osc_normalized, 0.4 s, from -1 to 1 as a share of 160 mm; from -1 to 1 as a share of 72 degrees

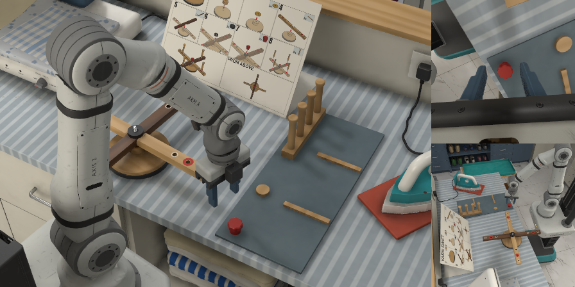R 367 -77 101, 1 1 -100, 98 -20 1, 49. Camera -427 -718 1261, 55 45 -70, 62 -78 -2

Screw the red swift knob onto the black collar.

[-0.029, -0.198, -0.084, 0.004, 0.002, 0.048, 0.11]
